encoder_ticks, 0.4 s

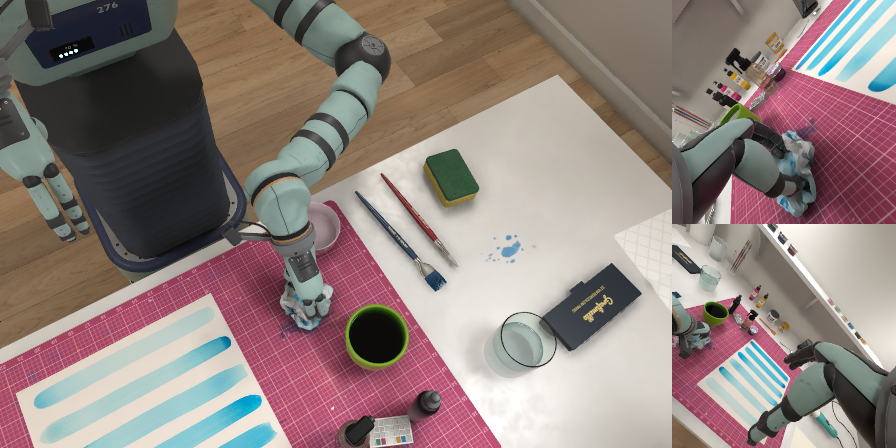R joints 134 66 -69 106 129 -117 109, 528 -114 1091, 0 0 -100, 100 0 0, 81, tips 13 -10 103, 18 89 104, 3 90 105. L joints 83 45 -58 93 70 -94 93, 656 100 766, 0 0 -100, -100 0 0, 34, tips 13 -16 104, 18 -62 105, 4 -62 105. Torso joints 102. Camera 899 -41 1579, -36 28 -89, 52 85 5
3575,2802,1266,3254,3520,715,3291,81,13,-10,103,18,89,104,3,90,105,2991,2555,1391,3107,2844,982,3102,34,13,-16,104,18,-62,105,4,-62,105,102

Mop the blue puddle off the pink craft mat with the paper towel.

3575,2802,1266,3254,3520,715,3291,81,13,-10,103,18,89,104,3,90,105,2988,2563,1403,3066,2838,1024,3044,34,13,-16,105,18,-62,105,4,-62,105,102
